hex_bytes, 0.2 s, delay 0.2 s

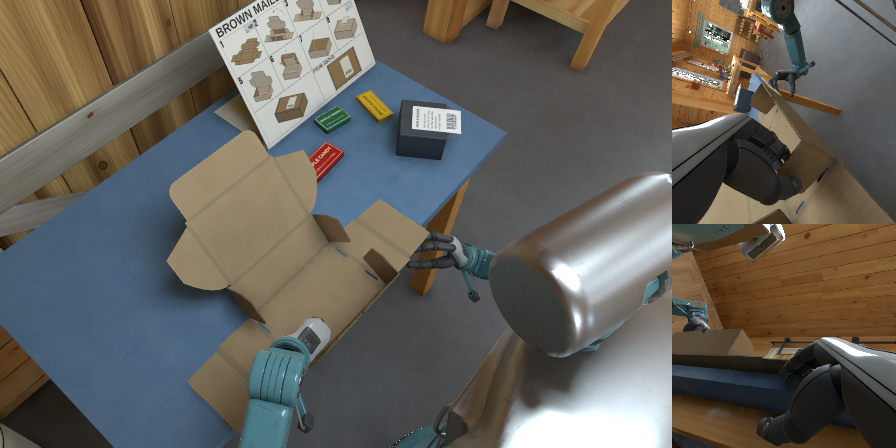R 211 1060 652, -98 -3 -19, 3 -100 3, 55, tips 15 12 124, 21 82 125, 4 82 126. L -40 931 384, -32 90 28, -66 0 -75, 14, tips 15 -32 124, 21 -62 125, 4 -61 125. Base. Camera 1823, 3 82 57, 100 -3 0

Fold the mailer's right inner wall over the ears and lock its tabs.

8008008008008008006CA8008008008008008008008008007C37F889A80B992849FCD8017E3800800824801800824801800800800
